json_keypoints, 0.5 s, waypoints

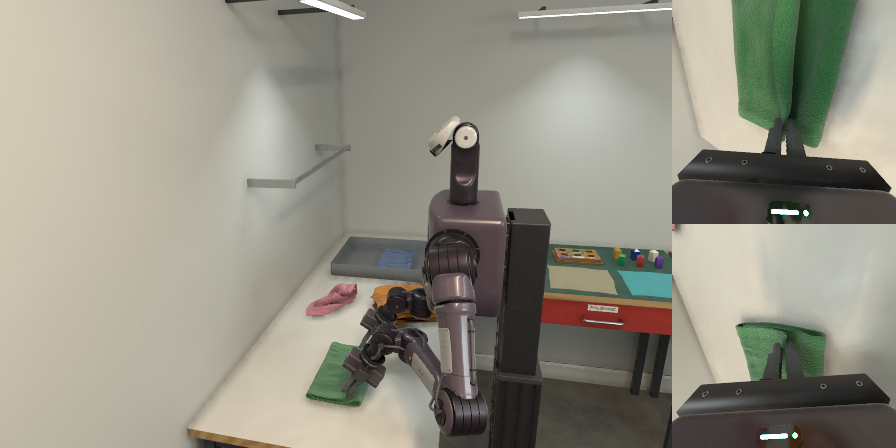R 344 -116 838, 52 0 -85, -85 1 -52, 6. L 346 114 837, 53 0 -85, -85 1 -53, 6. Base. Camera 52 1254 1713, 25 -92 -31, -97 -25 -4
{"right": {"points": [281.1, -116.0, 940.4, 355.0, -116.6, 844.9, 332.9, -116.3, 831.3]}, "left": {"points": [282.7, 114.0, 939.1, 335.3, 114.4, 830.4, 357.4, 114.2, 844.2]}, "base": [0.0, 0.0, 0.000]}

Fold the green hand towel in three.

{"right": {"points": [276.6, -115.4, 940.0, 350.1, -116.3, 844.2, 326.6, -116.1, 830.1]}, "left": {"points": [279.7, 114.7, 939.6, 329.7, 114.8, 829.6, 353.1, 114.6, 843.7]}, "base": [0.1, 0.0, 0.000]}
